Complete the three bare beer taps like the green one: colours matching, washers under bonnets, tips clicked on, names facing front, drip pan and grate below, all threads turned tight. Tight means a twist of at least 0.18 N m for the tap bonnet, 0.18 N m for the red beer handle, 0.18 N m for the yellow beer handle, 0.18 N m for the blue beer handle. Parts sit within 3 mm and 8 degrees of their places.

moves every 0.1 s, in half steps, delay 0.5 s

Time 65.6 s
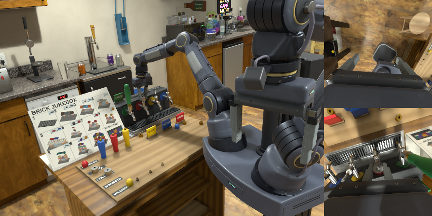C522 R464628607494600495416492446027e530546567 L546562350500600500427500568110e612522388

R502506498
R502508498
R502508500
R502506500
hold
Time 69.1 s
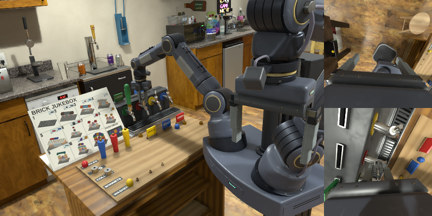C522 R464633607500600500593500463028e513544554 L546562350500600500427500568110e612522388

R500498498500388500500
R502498500500390500500
R502498500500392500500
R502498500500392500500
R502498500500390500500e517504517
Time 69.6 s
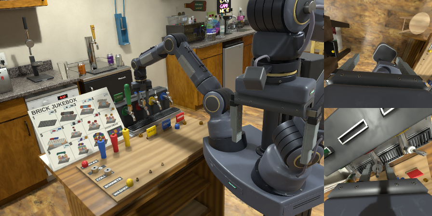C522 R464633607500600500591500541039e516544556 L546562350500600500427500568110e612522388

R502498498500390500500
R504498500500392500500
R502498498500390500500
R502498498500390500500
R502498500500390500500
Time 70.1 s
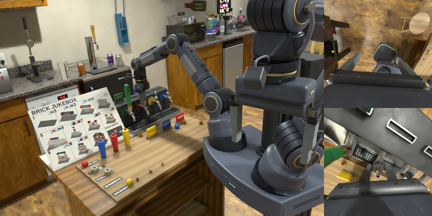C522 R464633607500600500512500599039e519545559 L546562350500600500427500568110e612522388

R502498500500390502500
R502498500500390502500
R502498500500392500500
R502500500500392500500
R502498500500396500481
